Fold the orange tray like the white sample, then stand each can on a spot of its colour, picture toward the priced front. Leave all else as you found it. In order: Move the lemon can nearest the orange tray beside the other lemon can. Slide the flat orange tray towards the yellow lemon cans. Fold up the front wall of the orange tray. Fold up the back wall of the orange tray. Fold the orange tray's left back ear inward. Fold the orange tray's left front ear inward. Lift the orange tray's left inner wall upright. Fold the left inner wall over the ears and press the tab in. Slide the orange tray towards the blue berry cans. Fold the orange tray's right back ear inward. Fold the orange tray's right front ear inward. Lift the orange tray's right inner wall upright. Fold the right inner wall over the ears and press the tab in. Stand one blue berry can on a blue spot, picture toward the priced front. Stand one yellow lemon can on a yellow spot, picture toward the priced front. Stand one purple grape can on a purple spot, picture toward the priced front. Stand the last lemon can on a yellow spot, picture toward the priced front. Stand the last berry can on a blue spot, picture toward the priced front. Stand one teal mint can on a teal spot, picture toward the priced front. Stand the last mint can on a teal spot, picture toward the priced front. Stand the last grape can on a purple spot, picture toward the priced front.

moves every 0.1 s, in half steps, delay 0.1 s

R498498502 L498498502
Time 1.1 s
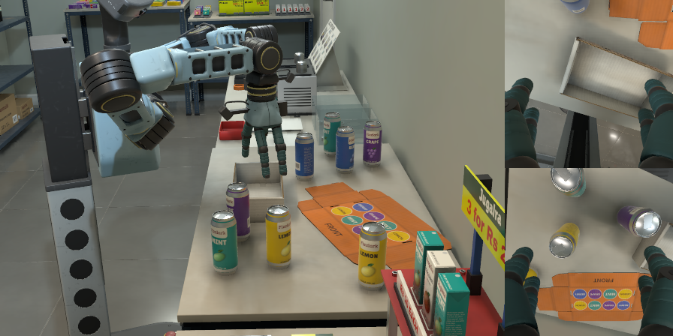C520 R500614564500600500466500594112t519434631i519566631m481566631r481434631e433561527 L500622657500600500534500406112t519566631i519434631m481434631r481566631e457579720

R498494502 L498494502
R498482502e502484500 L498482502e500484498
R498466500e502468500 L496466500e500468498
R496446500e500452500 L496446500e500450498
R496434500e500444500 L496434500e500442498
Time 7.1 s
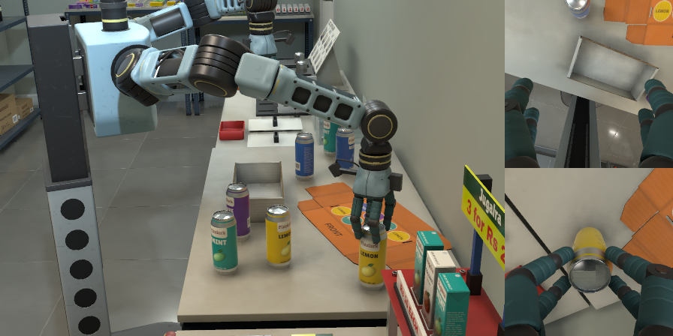C520 R552639530500600500549500587032t519477632i519525631m481529631r481473631e480557534 L500597657500600500534500406112t519566631i519434631m481434631r481566631e457554720

R492482501t500511496i500483494m500479494r500519494
R486452501t500509497i500485495m500481494
R462436499m500481494e458476474
R426444498t500509497i500484495m500479493r500521493e429470458
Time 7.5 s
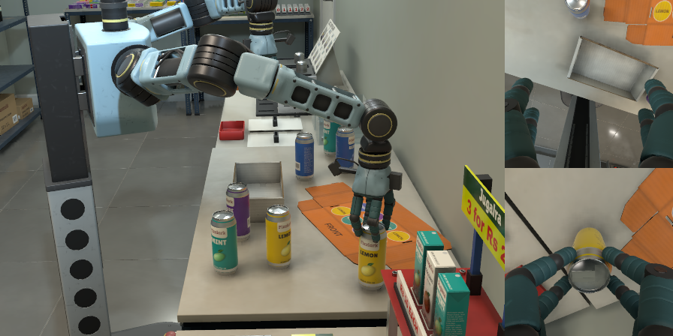C520 R552637530500600500549500587025t519480630i519521630m481527631r481474631e479556533 L500597657500600500534500406112t519566631i519434631m481434631r481566631e457554720

R394464499t499511497i500482494m500476492r500524492e407462454
R361484500t499512496i500480492m500474490r500526490e395438465
R336496498
R314502494
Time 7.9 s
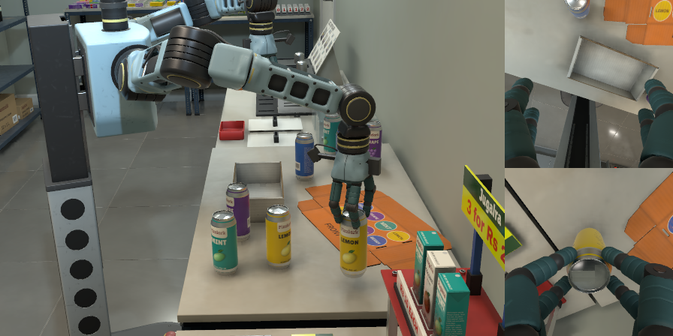C520 R540630530501600500548499588024t519480630i519521630m481526631r481474631e466550527 L500597657500600500534500406112t519566631i519434631m481434631r481566631e457554720

R300504493
R332502494
R388500499
R444500499
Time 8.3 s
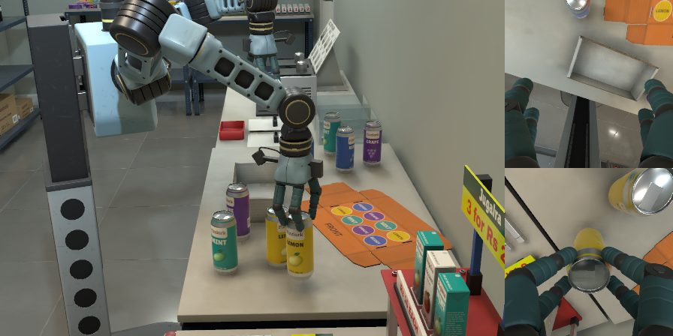C520 R512631529502600499548500588024t519480630i519520630m481526631r481474631e447534529 L500597657500600500534500406112t519566631i519434631m481434631r481566631e457554720

hold
hold
R496496502500500502500
hold
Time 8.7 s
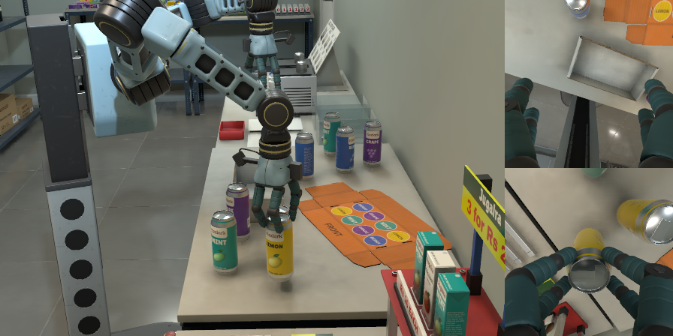C520 R506632529501600500549500587024t519480630i519520630m481526631r481474631e443532530 L500597657500600500534500406112t519566631i519434631m481434631r481566631e457554720

hold
R496500500
R498516500
R498534500
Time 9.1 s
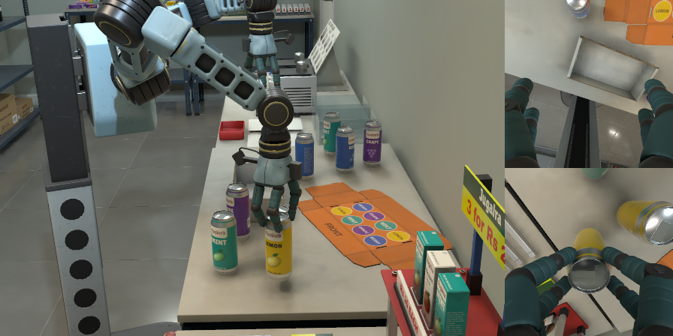C520 R506631529500600500549500587024t519480630i519520630m481526631r481474631e443532530 L500597657500600500534500406112t519566631i519434631m481434631r481566631e457554720

R498542500
R498538502
R498524502
hold
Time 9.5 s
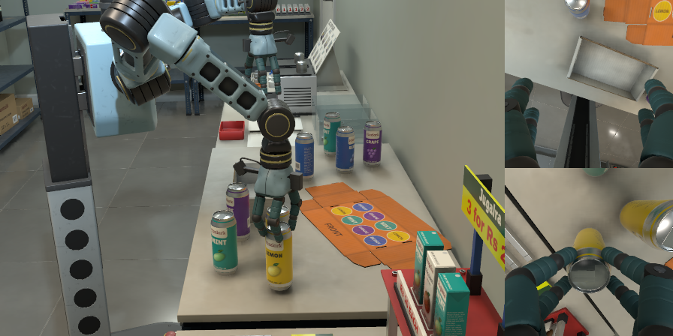C520 R506637529500600500549500587024t519480630i519520630m481526631r481474631e446534529 L500597657500600500534500406112t519566631i519434631m481434631r481566631e457554720

hold
hold
hold
hold
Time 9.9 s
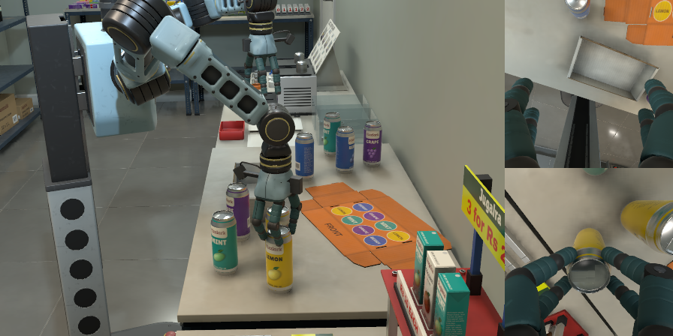C520 R506639529500600500549500587024t519481630i519520630m481526631r481474631e447535529 L500597657500600500534500406112t519566631i519434631m481434631r481566631e457554720

Rt500505498i500490497m500487496r500513496
R498494500t500500501i500500501m500499500r500499500
R498474500t500498500i500502500m500502500r500498500
R498448500t500496500i500504500m500504500r500496500
R496416502t500492500i500508500m500506500r500495500
R496400502m500504500r500498500e454472516
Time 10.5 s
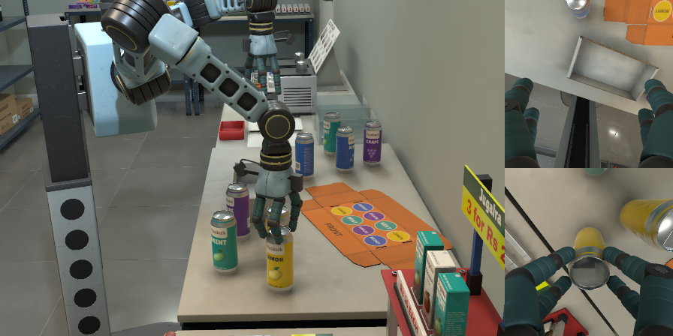C520 R506636529500600500549500587028t519478630i519523630m481528631r481472631e445533529 L500597657500600500534500406112t519566631i519434631m481434631r481566631e457554720

R496416502t500495501m500501500e463482511
Rt500497501m500499500
Ri500502500
hold
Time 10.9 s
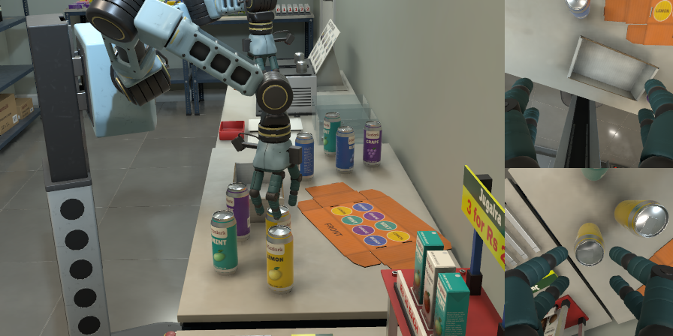C520 R506623529500600500548500587042t519470631i519529631m481532631r481469631e439530531 L500597657500600500534500406112t519566631i519434631m481434631r481566631e457554720

hold
hold
B500500499
B504496492
